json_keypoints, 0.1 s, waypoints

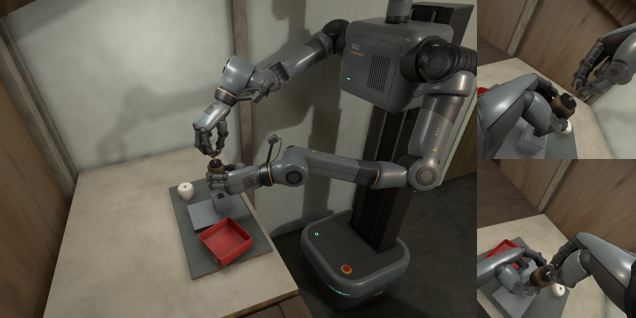R 694 58 244, 3 2 -100, 98 22 4, 6, tips 16 32 124, 24 54 125, 6 56 124, -13 40 62. L 691 64 170, 37 -88 -30, -92 -39 0, 40, tips 17 -17 123, 26 -74 124, 6 -74 124, -13 -42 57. Base. Camera 855 707 653, -28 -78 -55, -92 38 -6
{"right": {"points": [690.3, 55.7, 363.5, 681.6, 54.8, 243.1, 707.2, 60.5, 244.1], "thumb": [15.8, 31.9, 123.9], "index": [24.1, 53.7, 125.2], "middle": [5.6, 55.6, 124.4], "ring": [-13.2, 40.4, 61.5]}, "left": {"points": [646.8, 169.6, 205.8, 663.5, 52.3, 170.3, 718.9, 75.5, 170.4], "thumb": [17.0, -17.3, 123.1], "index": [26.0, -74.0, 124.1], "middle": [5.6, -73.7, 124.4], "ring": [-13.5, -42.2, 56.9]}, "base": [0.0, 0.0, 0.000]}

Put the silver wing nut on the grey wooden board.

{"right": {"points": [690.6, 55.7, 370.8, 684.8, 55.5, 250.5, 704.4, 59.8, 251.3], "thumb": [18.8, 47.0, 118.8], "index": [23.2, 45.1, 122.1], "middle": [5.6, 48.9, 121.5], "ring": [-13.2, 40.4, 59.5]}, "left": {"points": [647.8, 170.2, 205.2, 670.2, 55.6, 169.5, 712.3, 72.9, 169.5], "thumb": [18.2, -33.3, 120.5], "index": [25.3, -67.5, 122.6], "middle": [5.6, -65.9, 121.4], "ring": [-13.3, -41.9, 57.2]}}
